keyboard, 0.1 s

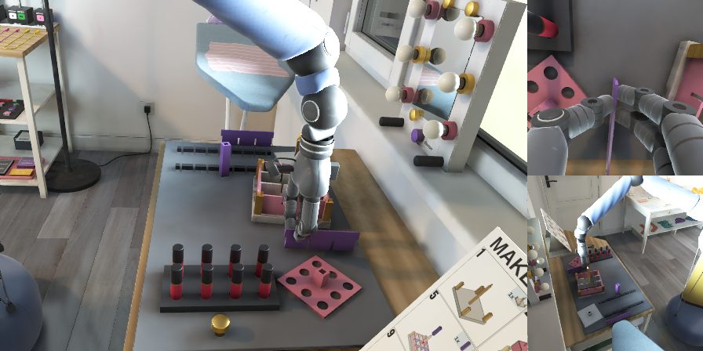R 127 512 697, -1 100 5, -12 -5 99, 0, tips 0 -12 176, 15 10 178, -15 9 178. Base. Camera 1337, 5 50 87, 99 -11 0

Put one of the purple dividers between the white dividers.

> a12 r10 q3
